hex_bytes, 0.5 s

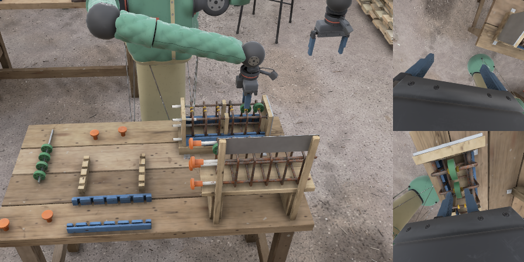R 202 959 1205, 0 100 0, 8 0 -100, 28. L 505 825 1356, 0 100 0, -99 0 -13, 110. Base. Camera 1154, 1 68 74, 100 -2 0

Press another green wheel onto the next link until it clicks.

3D57FE6AA800800800BE07FE8087FB800800800000800800800
